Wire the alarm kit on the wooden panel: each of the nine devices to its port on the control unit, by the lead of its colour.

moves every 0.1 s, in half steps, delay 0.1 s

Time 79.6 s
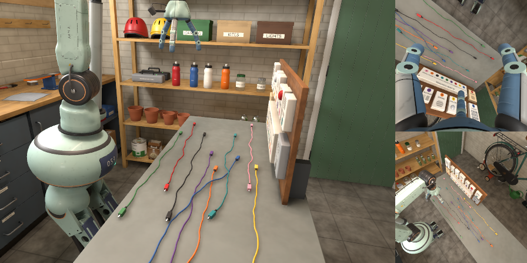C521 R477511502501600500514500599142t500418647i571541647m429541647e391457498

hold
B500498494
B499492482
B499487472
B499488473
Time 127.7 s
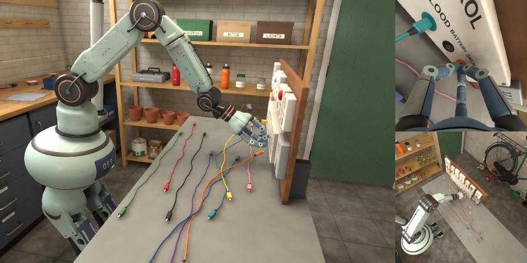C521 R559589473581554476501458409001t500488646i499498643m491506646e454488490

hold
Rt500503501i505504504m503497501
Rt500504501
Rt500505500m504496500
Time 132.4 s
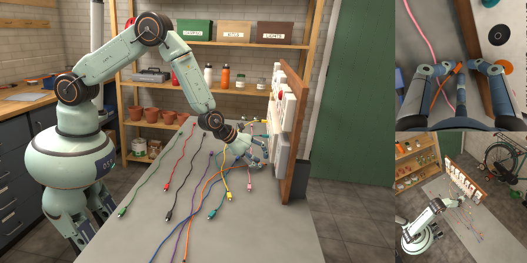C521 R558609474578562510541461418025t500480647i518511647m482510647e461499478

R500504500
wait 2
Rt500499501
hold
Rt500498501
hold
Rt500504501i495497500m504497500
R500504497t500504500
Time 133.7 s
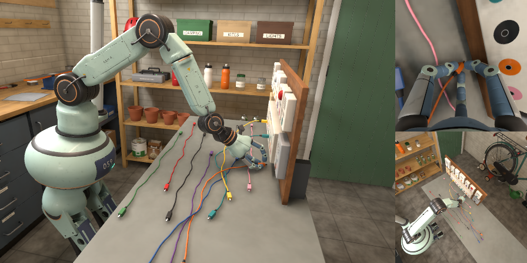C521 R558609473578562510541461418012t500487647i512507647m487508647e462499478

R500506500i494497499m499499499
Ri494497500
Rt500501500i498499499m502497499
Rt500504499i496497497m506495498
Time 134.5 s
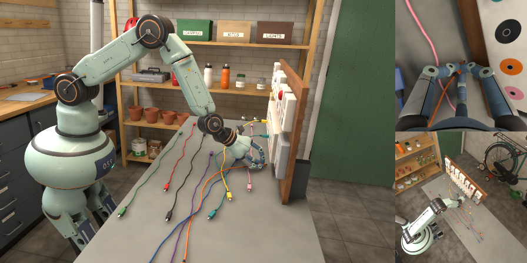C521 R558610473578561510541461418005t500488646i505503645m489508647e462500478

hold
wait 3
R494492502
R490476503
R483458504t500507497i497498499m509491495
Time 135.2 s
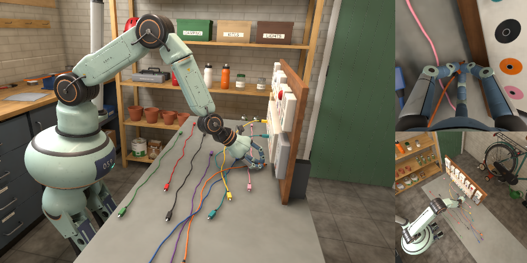C521 R557609474578562510541461418004t500488646i504502644m489508647e460497478

R476446505t500506497i499500500m507492495
R473434507500506500500
R469424508500512500500
R461418511498518501500m507492495
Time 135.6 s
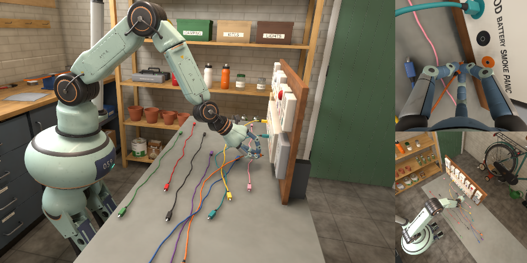C521 R552596475578562507539461416004t500488646i504502645m489508647e451486481

R453412514498520501500
R444422515500522500500t500507496i498498499m509491494
R444434515500522500500t500508496i497498498m510490493
R465468510498520501500t500509496i496498498
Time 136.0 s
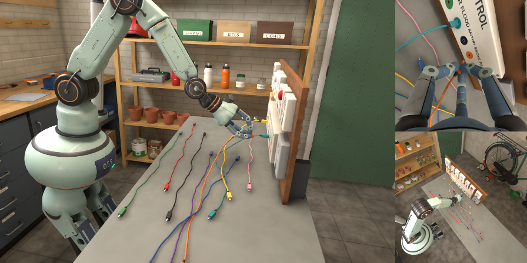C521 R541578477579561495525461412004t500488646i504502645m489508647e435472488

R488498504498520501500m510489493
R519530496500518500500t500508496i499499499m509490494
R544548489500516500500t500506497i500500501m507491495
R549548490500512500500
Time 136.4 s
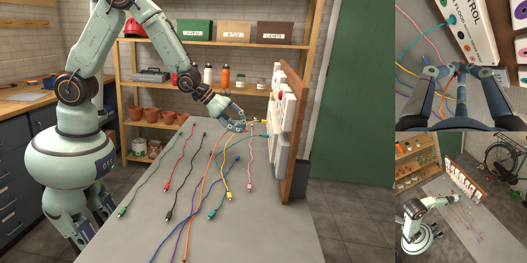C521 R540579477577562484513461409004t500488646i504502644m489508647e440475490

R542540490500508500500t500507497i499500500m508491495
R531528492t500508496i498499499m509490494
R521520495t500507496i500500499m507491495
R510510497
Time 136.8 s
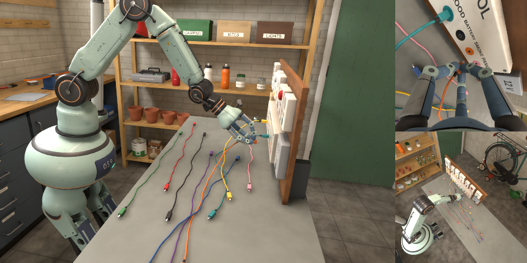C521 R549587475576562480508461408004t500488646i504502645m488508647e448481490

hold
hold
hold
hold
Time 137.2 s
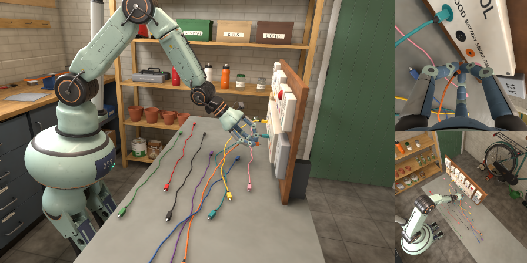C521 R550588475576562480508461408005t500488646i504503644m488508647e448482490

R508502497499502498500
R517502496499502496500
R521504495498502494500
R521502495498504494500
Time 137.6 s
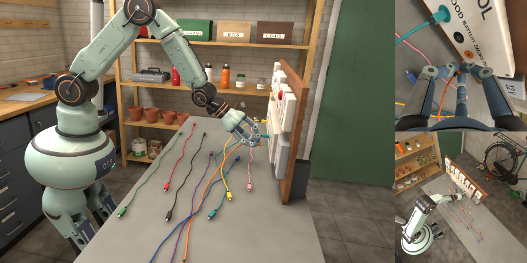C521 R553589474578559479506460409005t500488646i504503644m488508647e450484490

R519502496499504496500
R518500497499502496500
R515500497
R510500497
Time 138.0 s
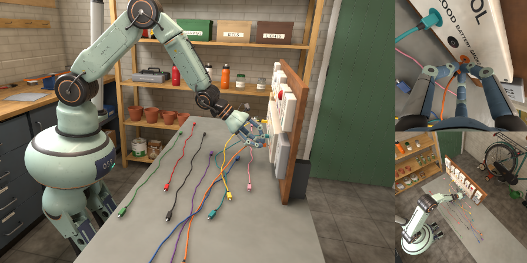C521 R557589473579557477503459409005t500488646i504503644m488508647e453486490

R509500499
R509500499
Rt499508496i499499500m509490494
Rt499509496i498498500m510490493
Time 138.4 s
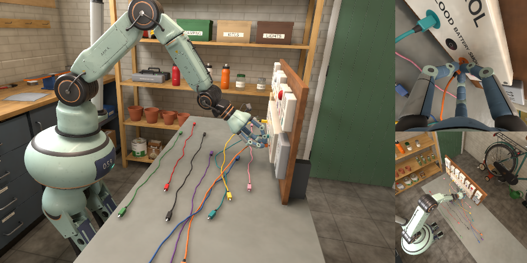C521 R557589473579557477503459409005t500488646i504503644m488507647e453486490

Ri498498499m511490492
hold
hold
Rt499510495m511490493
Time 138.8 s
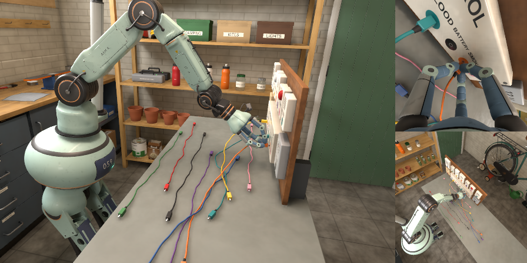C521 R558589473579557477503459409004t500488646i504502644m489507646e453486490

R506502498t499513493i495496497m513488491
R508504497t499513493i494496497m514487490
R512504496t499513493
R514506495t499513494
R514508495
hold
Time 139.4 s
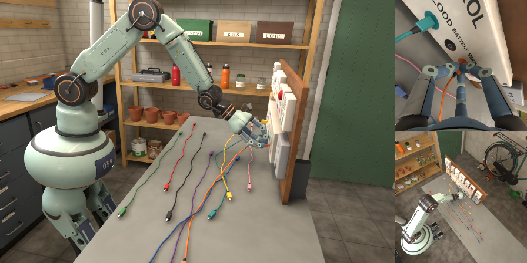C521 R558589473579557477503459409004t500488646i504502644m488507646e454487490

hold
R506508498497500492500t499512494i497497498m513490492
R499508498496498483500t500505498i499499499m506496497
R494510499493496476500t500499500i501500500m499500500
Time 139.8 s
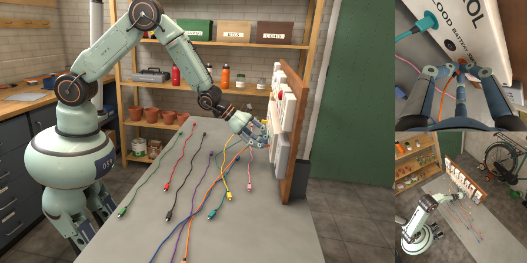C521 R558589473581553477502458409004t500487646i504502644m488507646e454488490

R488510501492496471500t500497500i502501500m497501500
R482510503492496469500t500495500i504503500m496501500
R479512505491496467500
R479510505491496467500
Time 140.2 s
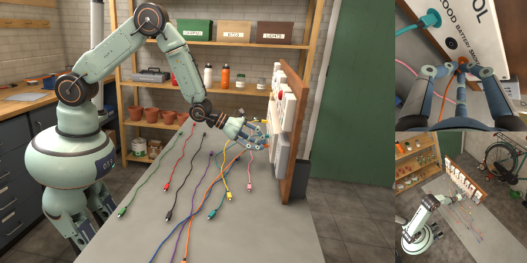C521 R556590473591534477495453412011t500484646i506503644m485508646e459494489

R481510504492496469500t500501500i504502501m500500499
R490506503496496481500t500501500i506503501m501500500
Rt500500501i506503501m500501500
Rt500499500i505503501
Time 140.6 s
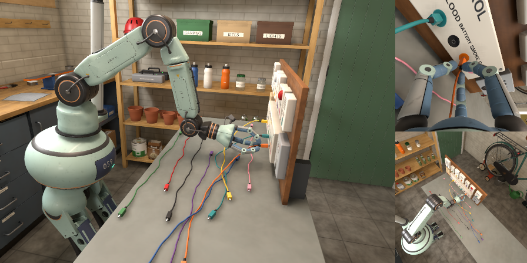C521 R553591474596516478489451414015t500483646i511506645m485508646e464500488

Rt500499500
Ri502502501
hold
Ri501501501
hold
Rt500504500i496498500m503498500
R500504497i496497500
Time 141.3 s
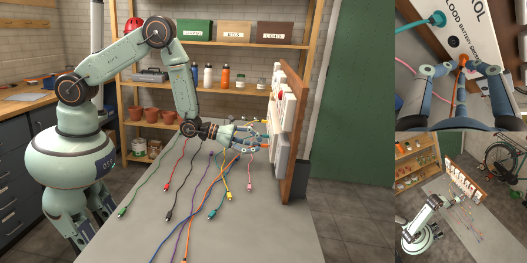C521 R553591474596516478489451414020t500482646i515509647m484509646e464500488

R499506496t500504500i496497500m503498500
R499506496t500504500i496497500m504498500
R498504497t500504500i496497500m504498500
Rt500504500i495497500m504498500
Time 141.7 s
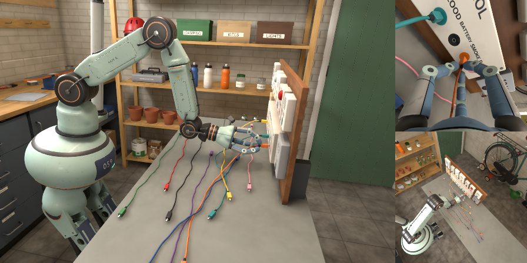C521 R553593473596516478489451414010t500487646i511506647m488507646e464501488

Rt500504500i495497500m504497500
Rt500505500i499500499m504497500
Rt500500499m504497500
Rm502499500
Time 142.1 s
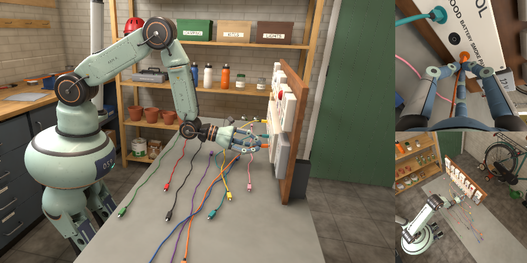C521 R552593473596516478489451414003t500491647i509506648m492505647e464501488

Rt500510495i485491492m511493493
Rt500518491i477487486m519489486
Rt500518491i477487485m520489485
Rt500520489i475485482m522487483
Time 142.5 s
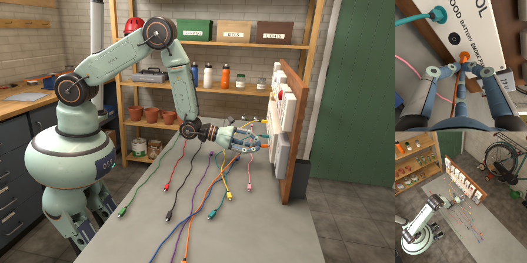C521 R552593473596516478489451414000t500491646i507505647m494504646e464501488

R503500500m522487483
R504496502m521487483
R508492504t500521486i473483478m524485480
R511494502t500524485i470482475m526484477
R513498498t500526482i468480471m528482473
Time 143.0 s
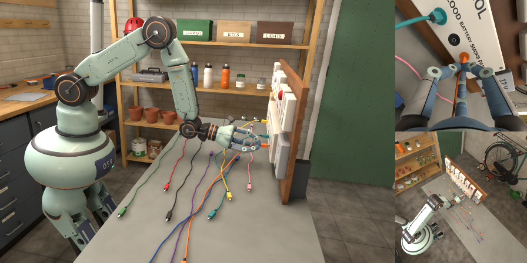C521 R552592474596516478489451414000t500492646i507505647m495504646e464500488

R517500496
R519500496m528482474
R522500497
R524500495
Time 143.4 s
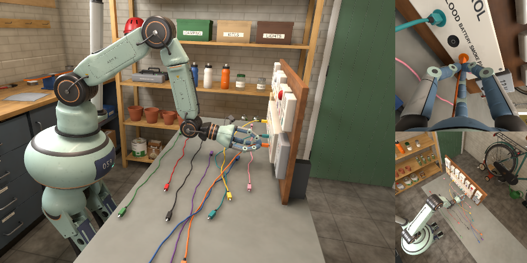C521 R553591474596516478489451414000t500492646i507505647m495505645e464500488

R518502494
hold
hold
R513500498t500525483i469481472m527482475
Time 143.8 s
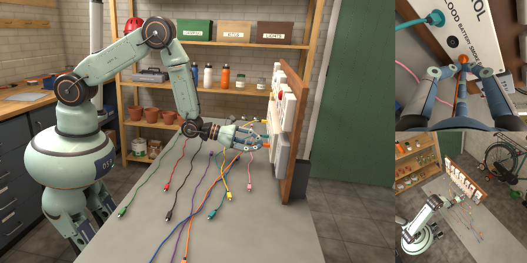C521 R554591473596516478489451414000t500492646i507505647m495505645e464501488

R509500499t500517488i477486481m519487483
R507500500t500500496i496496494m502497495
R503500500t500489500i509504500m489505501
R497498502t500488501i511506501m486506502
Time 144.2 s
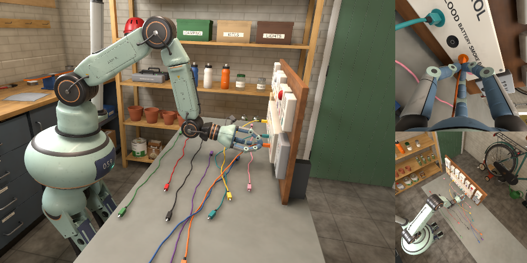C521 R554591473596516478489451414001t500490645i508504645m494504644e464500488

R488494504t500488502i513507502m486507503
R482484506t500495501i507504501m493504501
R477474506i502501500m498501500
R470462506t500501500m501500500
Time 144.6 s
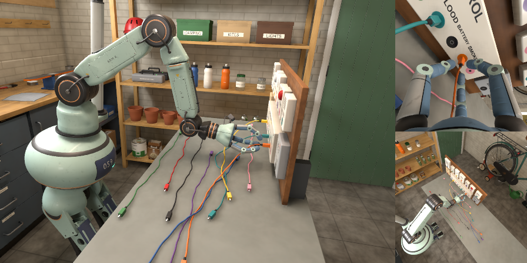C521 R551589474596516478489451414028t500478647i519511647m481511646e462497489

R465454510
R463448524498494501500
R470450544496486505500
R487462575497476510500
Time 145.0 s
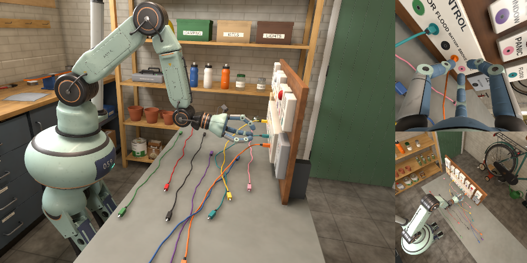C521 R544579478597517481492450414026t500479647i518511646m482511647e452485490

R507482600496470512500
R523496611493464515500
R529502617492460516500
R532508617493456517500
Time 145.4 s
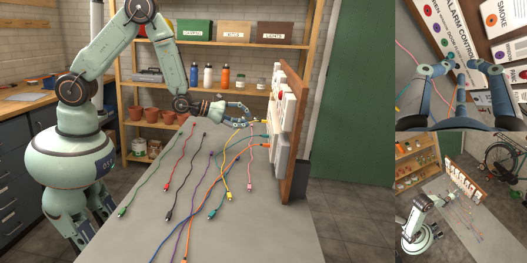C521 R546576501597526503517447417026t500479647i518511646m482511647e448481496

R536510619494454519500
R539514617494452519500
R540516616494452519500
R540516612494454519500
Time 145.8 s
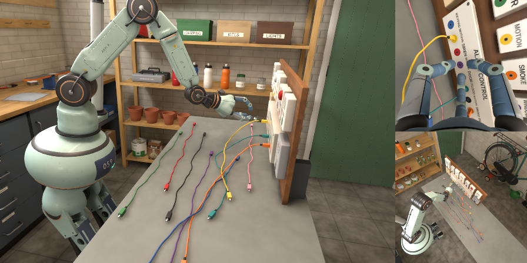C521 R553578528586539533550447432026t500479647i518511646m482511647e451484500

R536518602493458517500
R533520592494460516500
R532522587496464515500
R530528584495468513500
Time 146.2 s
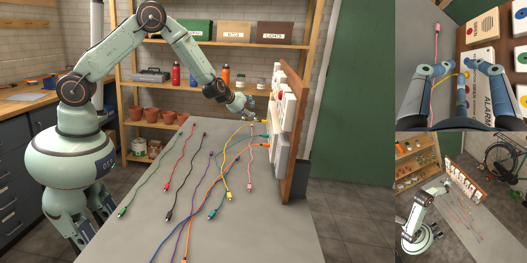C521 R560582551567551554574452453026t500479647i518511646m482511647e458492505

R528534585494468512500
R526542575495472511500
R521550561497476510500
R513556535499482508500
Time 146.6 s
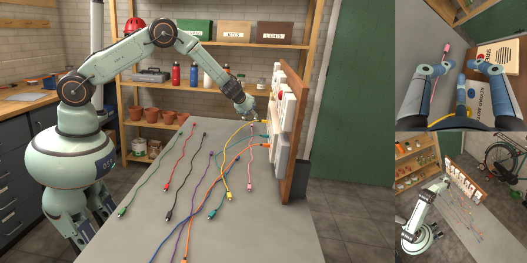C521 R565590568549559564586457473026t500479647i518511646m482511647e467506511

R506554515499486506500
R502544503500492503500
R500534500
R499518498500498500500
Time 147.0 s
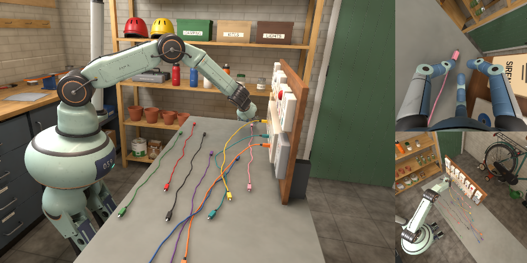C521 R566601572541561568590460481026t500479647i518511646m482511647e471516512

hold
hold
R500500500
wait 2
R503502508
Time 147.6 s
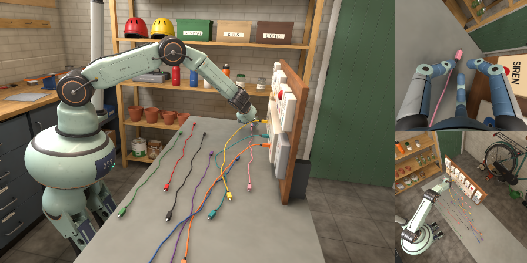C521 R566602572540561568590460482026t500479647i518511646m482511647e471516512

R506502515
R511504522
R511508526
R514512530500498500500
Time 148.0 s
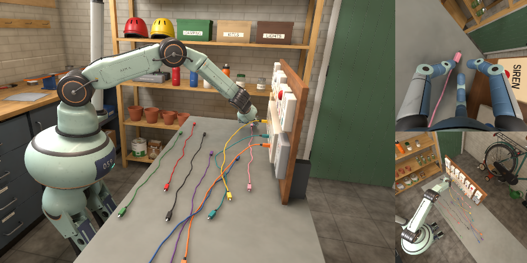C521 R568603575540561568590460482026t500479647i518511646m482511647e472520514

R514516530
R511518522
R505520514500500500500
R503518508
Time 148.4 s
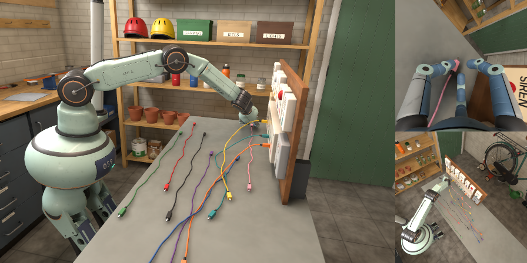C521 R570607581539561568590461483026t500479647i518511646m482511647e473526517

R502516503
hold
hold
hold
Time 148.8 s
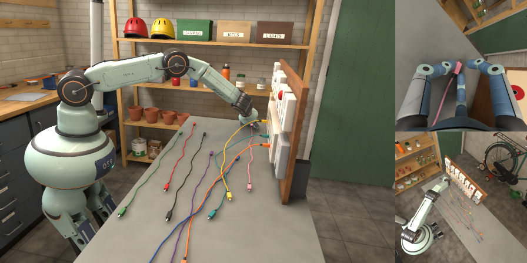C521 R571609582539561569590461483025t500480646i518511646m483510646e474528517

Rm500499500
Rt500498501
hold
Rm499499500
hold
Rt500503501i496498500m504497500
R499506498
R498506497t500504500i496498500
R499506498t500504500i496497500m504497500
R500506497t500500501i496497500m502499500
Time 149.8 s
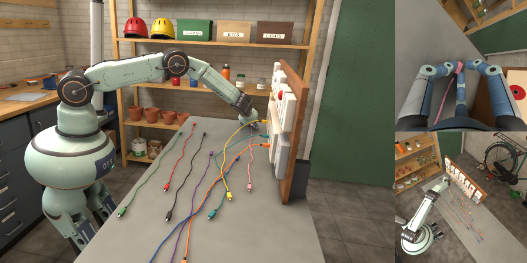C521 R570609581539561569590461483016t500485646i515509647m486508647e474527517

R499508498t500499500i496497500m499500500
Ri495498500
Ri495498500
Rt500498501i495498500m499499500
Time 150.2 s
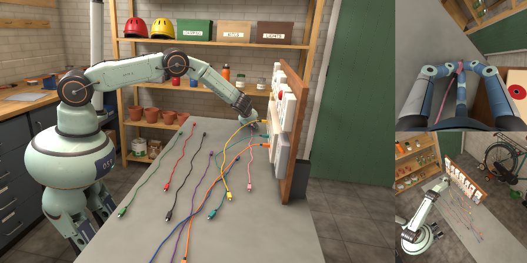C521 R570609581540561569590461483012t500486646i510506647m487509646e474527517

Ri495497500
Ri499499499m500499500
Rt500502499i496497497m504496498
Rt500505498i493496495m508494496
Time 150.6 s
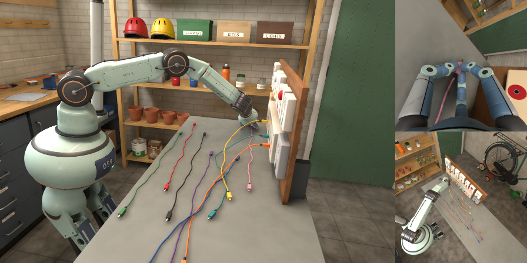C521 R570609581540561569590461483009t500486646i506504647m487509646e474527517

Rt500507497i491495494m510493494
hold
hold
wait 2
R500492497
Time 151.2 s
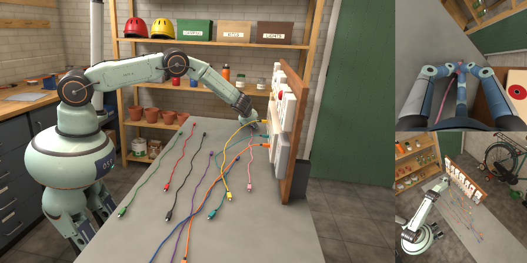C521 R570609581540561569590460483006t500487645i505503645m489508646e474528517

R500474497498500501500
R498454497498504501500t500505498i496498498m506495497
R494442492500510500500t500504498i499499500m504496498
R488442472500516500500i500499500
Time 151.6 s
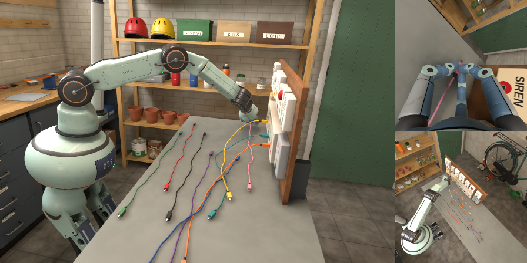C521 R570601580542561567590461480004t500486646i503502644m489508645e472520516

R480446448498520501500m504495498
R473452424498524501500i499499499
R466460411500528500500
R463470403500530500500t500506497i498498498m506494496
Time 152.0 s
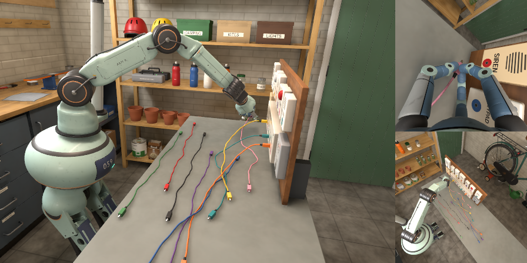C521 R565590565553561558585461464004t500486646i503502644m489508646e464501510

R462476402498532501500t500507496i497498498m507493496
R463480403498534501500t500508496i497497498m507493495
R466484407498534501500
R467488408498534501500
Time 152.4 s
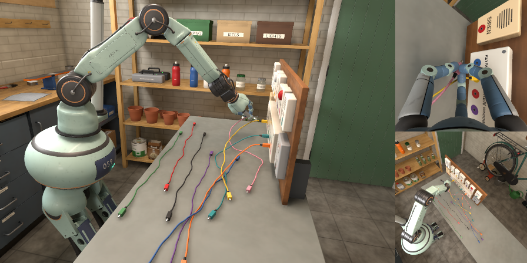C521 R557586543566562543573461444004t500487645i503501644m489507645e454487503

R469490414498532501500
R469490412498532501500
R468490410500534500500
R467490405500536500500
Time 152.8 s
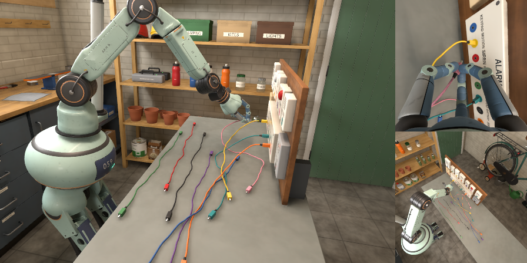C521 R550583522574562525557461428004t500487645i503501644m489507645e447480499

R468490403498536501500
R467492398498538501500i498498499m506492496
R469492397498538501500
R473494396497536500500
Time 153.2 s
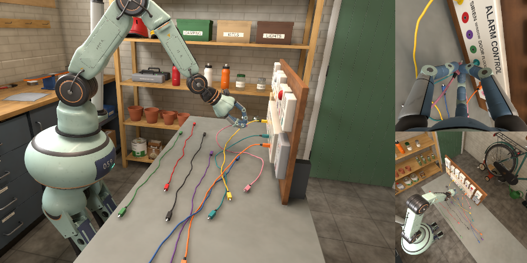C521 R543582500578563504536461415004t500487645i503501644m489507645e440475494

R476496394499534498500
R479500395500534500500
R486502397500530500500
R500510410498526501500
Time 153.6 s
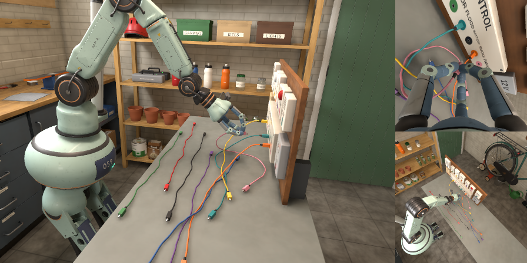C521 R538581477577562486515461409004t500487645i503501644m489507645e438473489

R514518426498522501500t500507496i501499500m505493496
R530524452499516498500t500508496i500498500m506492496
R538526473499512498500i500499500m505493496
R535524487t500506497i501500500m503494497
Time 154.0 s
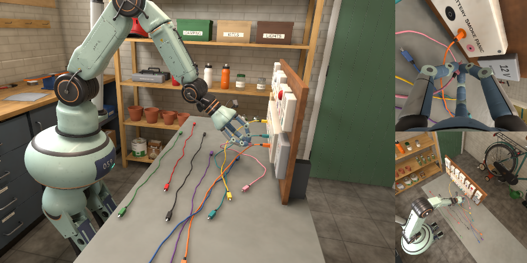C521 R544586465574562476503461408004t500487645i503501644m489507645e445479486

R525518494
R513508498
R504502499
hold
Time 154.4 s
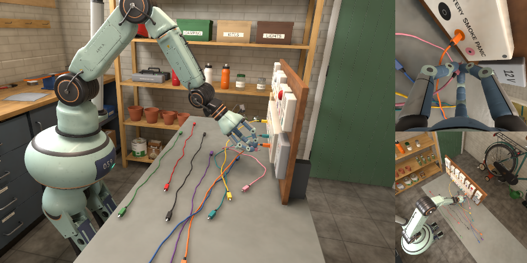C521 R547589464574562475502461408005t500487645i504501644m488507645e448482486

hold
hold
R508500497499500498500
R518500494499500496500
R524502493498498494500
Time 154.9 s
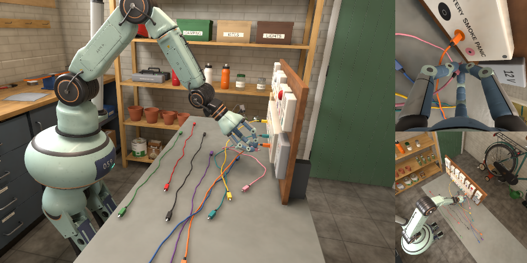C521 R548589464575561475502460408005t500487645i504501644m488507645e449483486

R526500491498498494500
R523502494498498494500
R518500494499498496500
R515500497
